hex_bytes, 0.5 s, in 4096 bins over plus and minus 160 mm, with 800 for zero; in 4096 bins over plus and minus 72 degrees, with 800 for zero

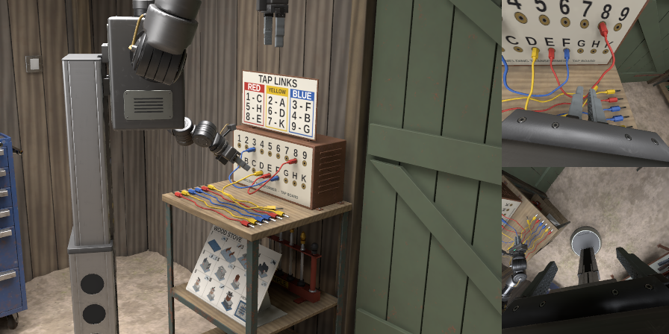R 61 66 1544, 0 100 0, 21 0 -98, 110. L -11 543 2042, 70 65 31, 40 1 -91, 10. Base. Camera 1510, 0 26 97, 100 -2 0

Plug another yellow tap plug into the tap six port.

800800800800800800000560935B956A4803920FFF800800800
